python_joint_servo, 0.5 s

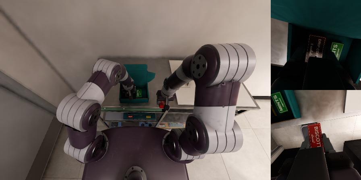R joints -3 3 30 127 -2 17 5, 325 -177 156, 6 -1 -100, 1 -100 1, 44. L joints -21 28 49 77 -30 13 52, 479 51 44, 27 1 -96, 3 -100 -1, 71. Torso joints 823. Base. Head 0 57. Camera 12 -2 785, 54 0 -84, 0 -100 0
right.servo_j([-0.059, 0.049, 0.516, 2.214, -0.042, 0.300, 0.089])
right.gripper.move(0.044)
left.servo_j([-0.372, 0.482, 0.862, 1.352, -0.532, 0.222, 0.905])
left.gripper.move(0.071)
torso.move(0.823)
base.move(0.000, 0.000, 0.000)
head.move(0.000, 0.994)

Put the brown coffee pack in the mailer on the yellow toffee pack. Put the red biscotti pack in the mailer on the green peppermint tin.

right.servo_j([-0.404, 0.085, 0.681, 1.968, -0.429, 0.215, 0.788])
right.gripper.move(0.042)
left.servo_j([-0.307, 0.258, 0.715, 1.702, -0.220, 0.240, 0.538])
left.gripper.move(0.068)
